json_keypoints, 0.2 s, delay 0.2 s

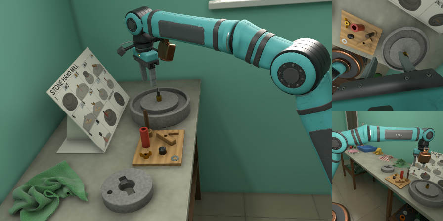R 845 -237 208, 0 0 -100, 81 -59 0, 60. Camera 305 755 736, 38 -77 -51, -92 -38 -10
{"arm": {"points": [844.7, -236.4, 328.3, 812.7, -213.2, 208.2, 877.0, -260.2, 208.4]}}

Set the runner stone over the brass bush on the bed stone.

{"arm": {"points": [815.9, -96.5, 312.0, 784.2, -72.5, 191.9, 847.2, -121.2, 192.0]}}
